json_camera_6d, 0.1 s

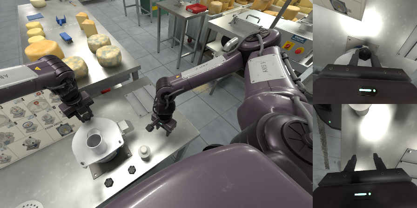R 33 135 688, 0 61 79, -78 -50 39, 52. L -320 60 620, 0 61 79, 69 -57 45, 33. Base. Camera 709, 0 -61 -79
{"right": {"position": [0.033, 0.135, 0.688], "rotation": [-0.628, 0.614, -0.478, -0.778, -0.496, 0.385], "gripper": 0.052}, "left": {"position": [-0.320, 0.060, 0.620], "rotation": [-0.726, -0.545, 0.419, 0.688, -0.574, 0.445], "gripper": 0.033}, "base": [0.000, 0.000, 0.000]}

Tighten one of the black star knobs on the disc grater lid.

{"right": {"position": [0.033, 0.135, 0.688], "rotation": [-0.628, 0.614, -0.478, -0.778, -0.496, 0.385], "gripper": 0.052}, "left": {"position": [-0.319, 0.059, 0.620], "rotation": [-0.319, -0.750, 0.580, 0.948, -0.251, 0.197], "gripper": 0.000}, "base": [0.000, 0.000, 0.000]}
